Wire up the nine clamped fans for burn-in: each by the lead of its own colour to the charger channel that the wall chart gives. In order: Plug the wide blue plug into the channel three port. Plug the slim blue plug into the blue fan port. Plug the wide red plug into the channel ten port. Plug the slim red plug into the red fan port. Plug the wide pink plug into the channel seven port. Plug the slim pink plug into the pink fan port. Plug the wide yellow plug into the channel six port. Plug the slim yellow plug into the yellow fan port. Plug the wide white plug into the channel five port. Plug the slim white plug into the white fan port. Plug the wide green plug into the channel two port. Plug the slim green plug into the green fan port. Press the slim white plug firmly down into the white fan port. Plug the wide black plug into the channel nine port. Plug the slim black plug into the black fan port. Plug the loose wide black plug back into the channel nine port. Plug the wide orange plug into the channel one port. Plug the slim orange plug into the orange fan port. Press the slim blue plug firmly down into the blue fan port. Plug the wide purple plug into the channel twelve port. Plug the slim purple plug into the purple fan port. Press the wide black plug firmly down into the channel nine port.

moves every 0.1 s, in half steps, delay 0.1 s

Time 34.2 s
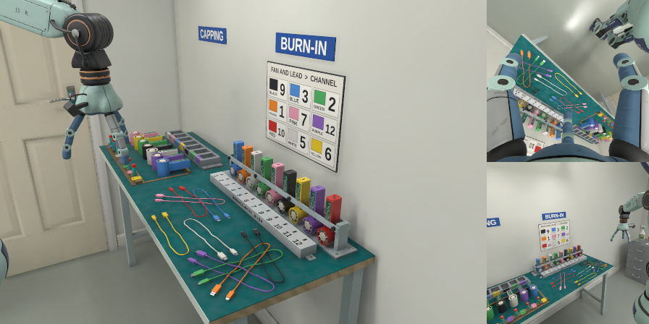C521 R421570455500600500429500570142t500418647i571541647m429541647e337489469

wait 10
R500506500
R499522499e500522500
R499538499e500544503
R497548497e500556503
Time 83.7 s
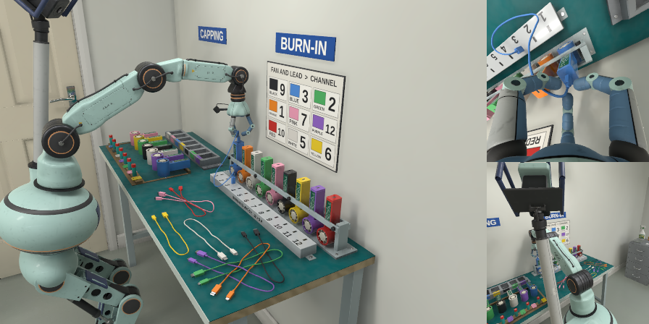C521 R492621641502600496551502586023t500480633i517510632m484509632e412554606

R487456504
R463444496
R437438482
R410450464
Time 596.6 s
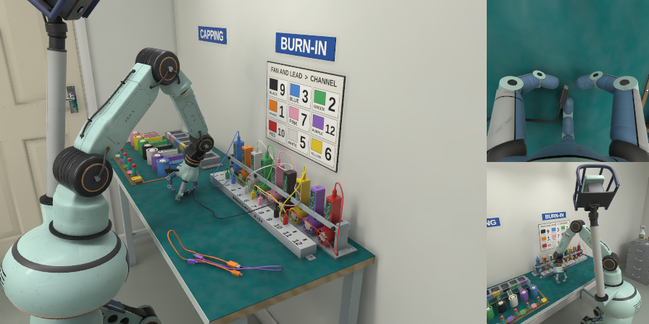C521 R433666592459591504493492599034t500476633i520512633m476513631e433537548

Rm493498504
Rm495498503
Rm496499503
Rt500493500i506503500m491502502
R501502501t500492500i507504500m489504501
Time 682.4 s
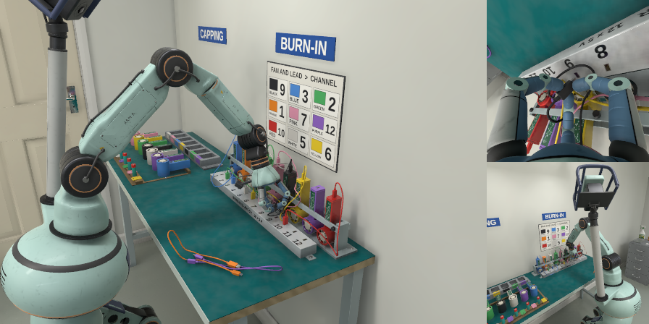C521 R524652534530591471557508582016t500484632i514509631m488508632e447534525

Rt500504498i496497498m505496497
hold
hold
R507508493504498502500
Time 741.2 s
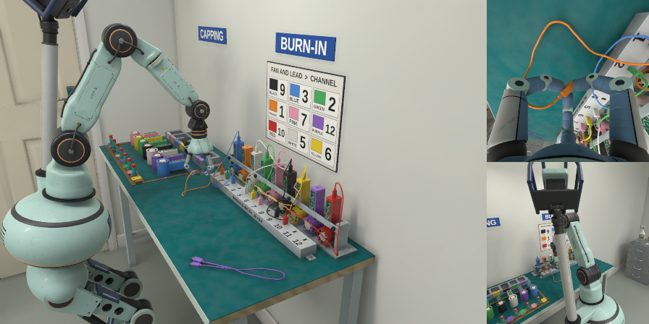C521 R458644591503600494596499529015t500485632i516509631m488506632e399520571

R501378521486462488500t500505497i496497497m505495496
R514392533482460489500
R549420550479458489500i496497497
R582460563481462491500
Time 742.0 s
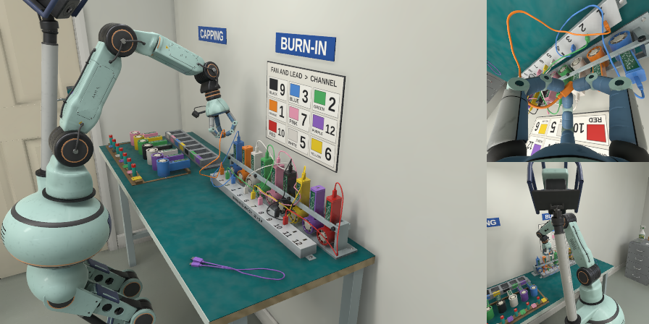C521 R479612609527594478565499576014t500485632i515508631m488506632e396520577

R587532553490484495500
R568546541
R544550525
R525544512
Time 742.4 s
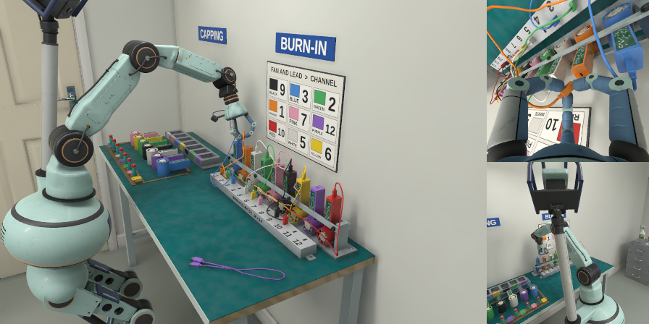C521 R499619621532591474556504583014t500485632i515508631m488506632e411534588

R510526505t500505498i496498498m506497497
Rt500504498
Ri497498498m505497497
Ri496498498
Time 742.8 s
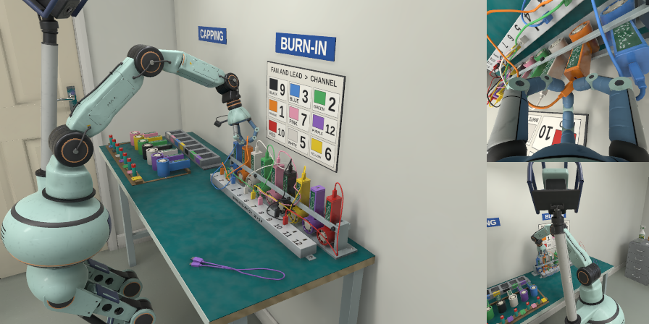C521 R501623622532591475555503583014t500486632i515509631m489507632e414538590

hold
hold
R504506502499498499500
R508510500
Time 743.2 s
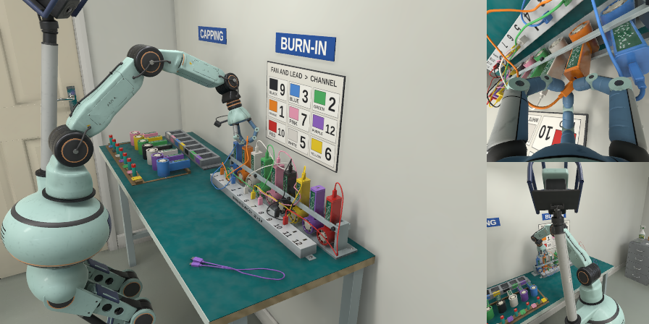C521 R501623622533591475555503583014t500486632i515509632m489507632e414538590

R508510500497498500500
R507508499
R503508497497500503500
R497506497495500507500i497498498
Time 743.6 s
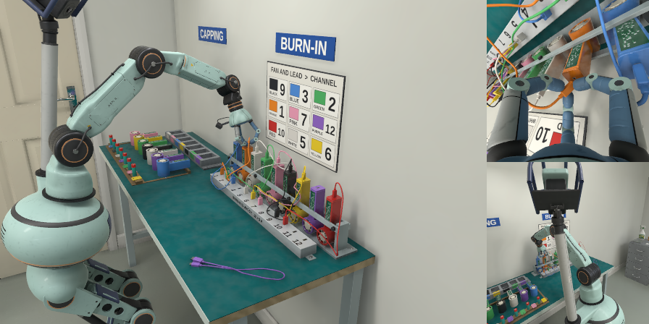C521 R503625622533591475554504584014t500486632i515509632m489507632e415539590

R499502501495500515500
R500502506496500522500t500504498i497497498
R500500508500498524500t500505498i496497497m506496496
R500498511505498523500m507496496
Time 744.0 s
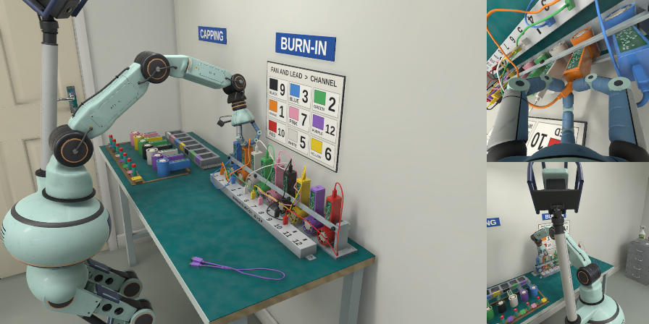C521 R502625622522594473553512584013t500486632i514508631m489507632e418543592

R497498511509500519500
R497500511511500515500t500505497i498499499
R495498510511500512500
R495500507511500509500t500505498i500500501
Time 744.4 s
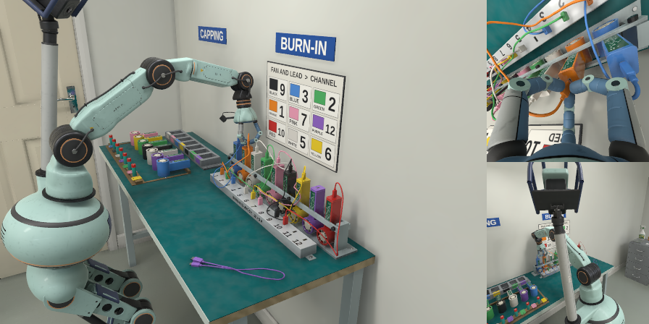C521 R502625624510597479550513585009t500486632i510506629m490508632e423549592

R497500506508500506500t500505498i500500501m506494496
Rt500506497
Ri499500499
Rm506493495
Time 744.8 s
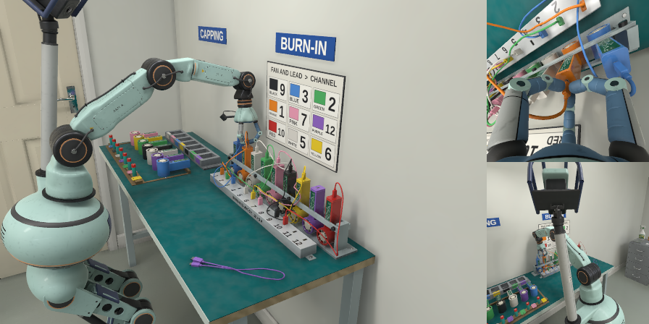C521 R501624625506598484550511586009t500487632i510505629m491509632e424549591

hold
Rt500507496i498500499m508492494
R501502501t500510494i495498497m511490491
R501504501
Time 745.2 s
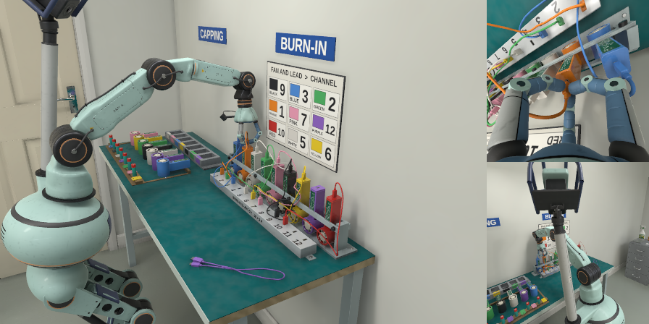C521 R501624625506598484550511586008t500487632i509505628m491509632e424549591

R501504501500494500500m512489490
R501506501500490500500i495497497
R499506501500496500500
R497506500500506500500
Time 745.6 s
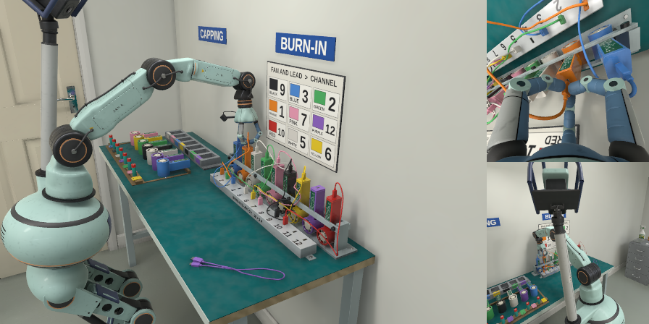C521 R501625625507598484546511588008t500487632i508504628m491509633e424549591

R496508501500514500500
R497508500500514500500
R499510501501504501500
R500510503501494501500
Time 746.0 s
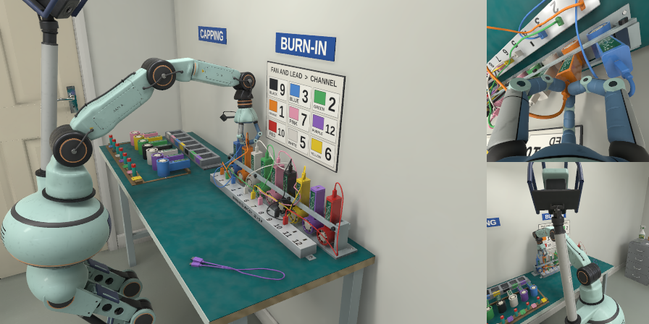C521 R501625624506598484553511584008t500487632i508504628m491509633e424549591

R500510503
hold
hold
R500510503499496501500t500513493i494496496m515488488
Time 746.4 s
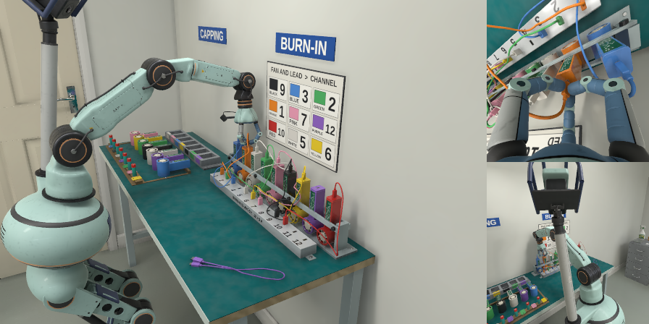C521 R501625624507599484550510586007t500487632i508504628m491509633e424549590

R500512506496494501500t500513492i493496495m515488487
R500512506496502501500
R500512506497510500500
R498512504
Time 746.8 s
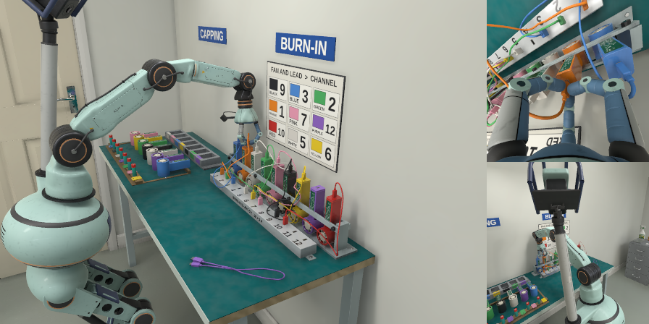C521 R501625624506598482550512586007t500487633i507504627m490508633e424550591

R497512506
R497512506499498499500
R498514504497496500500
hold
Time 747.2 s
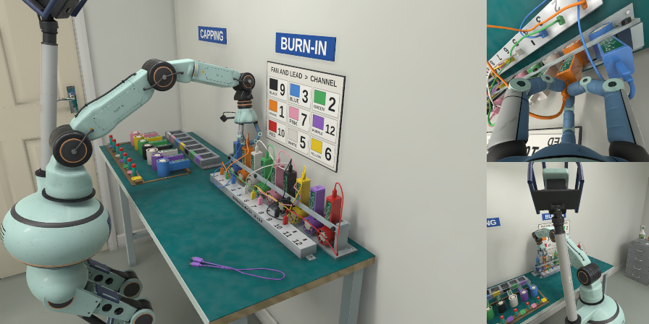C521 R501625624507598481551512585007t500487633i507504627m490508633e424550592

hold
R498512504500500500500
hold
hold
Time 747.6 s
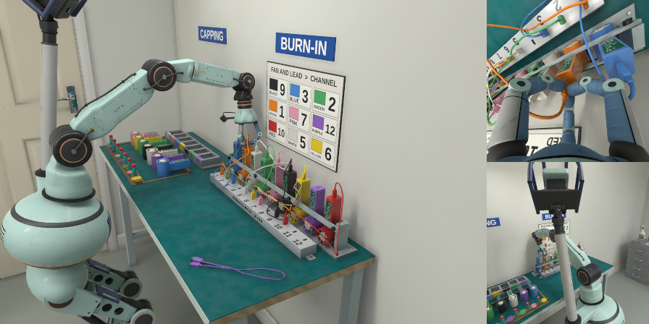C521 R501625624508598481550513585007t500487633i507504627m490508633e424550592

R500514506499496501500t500515491i492495495m517487485
Rt500515490i491495494m518487484
R500514506500502500500i491494493m519487483
R498514504499508499500t500516489
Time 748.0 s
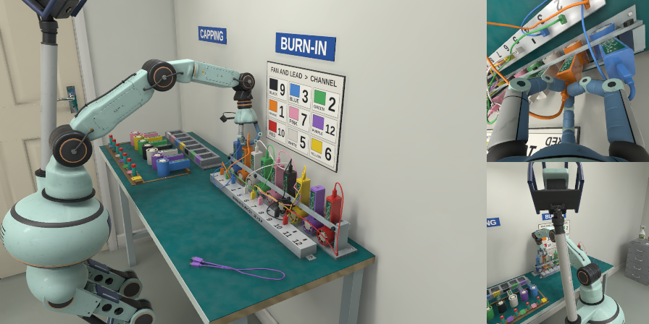C521 R501626624508598480549513586007t500487633i506504627m490508633e424550592

R498516507
R498516507499498501500
R500516506499496501500
hold
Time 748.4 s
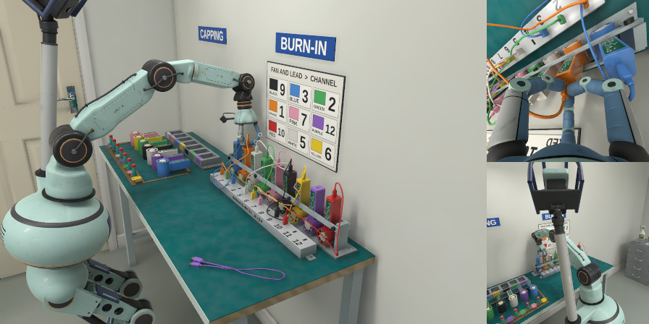C521 R501626625508598479551514585007t500487633i506504627m490508633e424551592

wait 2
R498508504
R500506503
R500504503t500511492i496497497m514490488
Rt500502497i504502502m503496495
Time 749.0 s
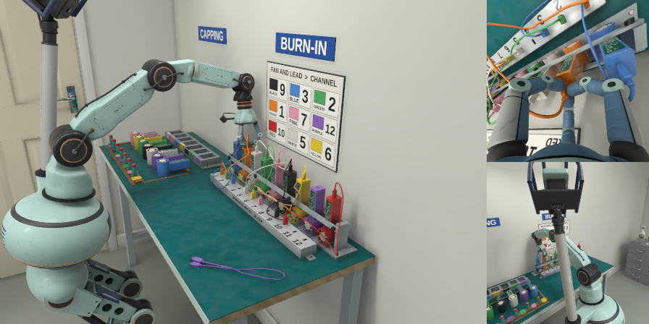C521 R501626625508597479550514585007t500487633i506504627m490508633e424551592

Rt500495500i509505505m495501499
Rt500494500i511506506m493502500
Rt500494501i510506505m493502501
R500502500t500497500i507504503m496501501
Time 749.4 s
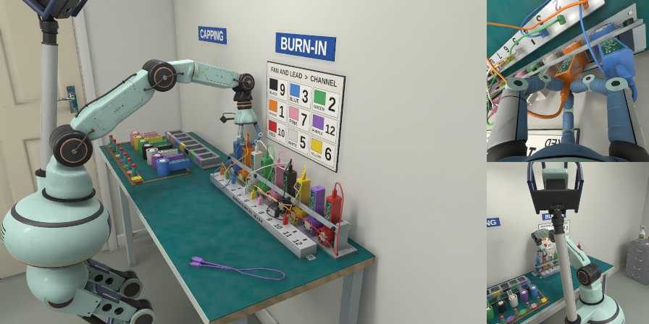C521 R501627625508598479550514585016t500483633i513507631m486508632e424551592

Rt500500499i505503502m499500500
R500498500t500501500
R501490499m501500500
R500482497i501501500
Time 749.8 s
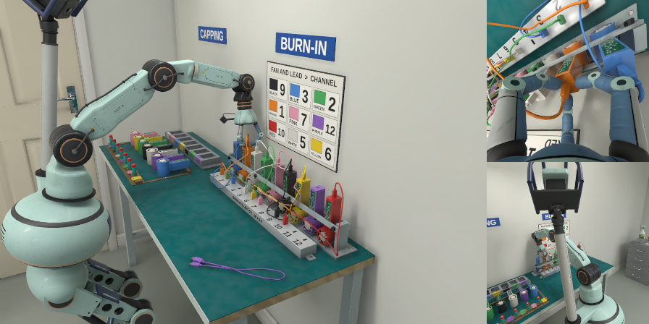C521 R501627625508598479550514585025t500480632i519510634m483509633e424551592

R499474499i500501500
R499464501504500502500i499500499
R497450503514502503500i498500499
R496440501522502507500
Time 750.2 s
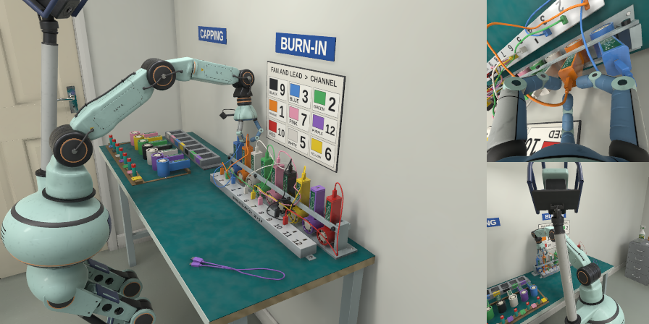C521 R501621625508598480550513586025t500481633i519511634m484509633e423549592

R496444501522502507500i498499499
R497456503517502506500
R499476501
Ri499499500
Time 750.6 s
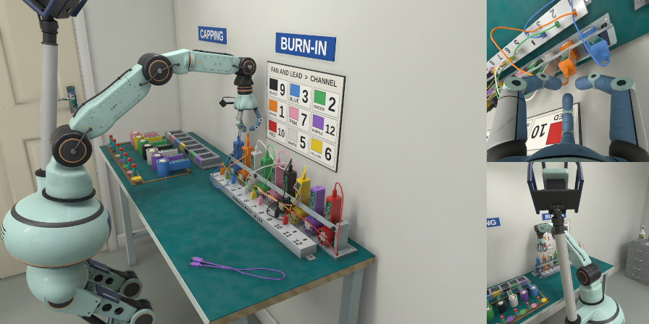C521 R500610625503600495551503586023t500481633i517510633m484509633e422544587

R500500500501500501500
hold
hold
R503514500t500501499i499499499m501500499
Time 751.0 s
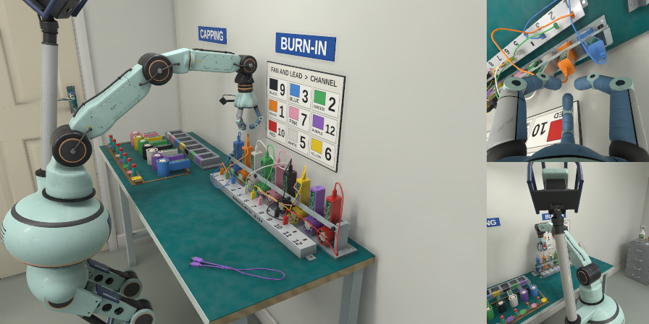C521 R500609626502600496551502586022t500481633i517510633m484509633e422544587

R504528499t500503498i496498498m504498498
R507540496t500501500i499500500m501500500
R507544496499500499500t500502500i497498499m503498499
R507540496t500499501i501500501m499500501
